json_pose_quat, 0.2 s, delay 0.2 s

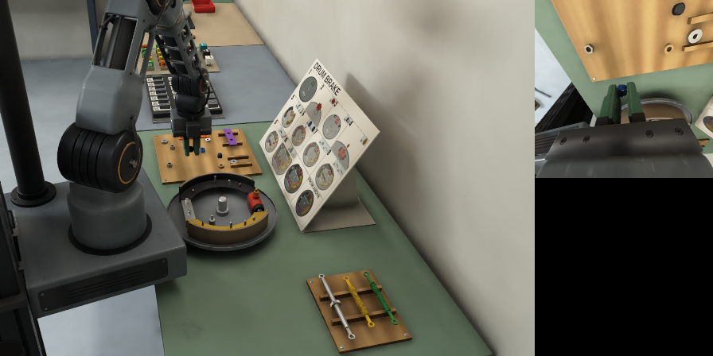R 328 279 86, 0 0 -100, 98 -20 0, 14. Base. Camera -72 -845 807, 41 72 -56, 89 -45 7
{"arm": {"position": [0.328, 0.279, 0.086], "rotation": [0.001, -0.774, -0.634, 0.001], "gripper": 0.014}, "base": [0.000, 0.000, 0.000]}

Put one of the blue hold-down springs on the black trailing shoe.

{"arm": {"position": [0.341, 0.182, 0.107], "rotation": [-0.002, -0.771, -0.637, 0.003], "gripper": 0.006}}
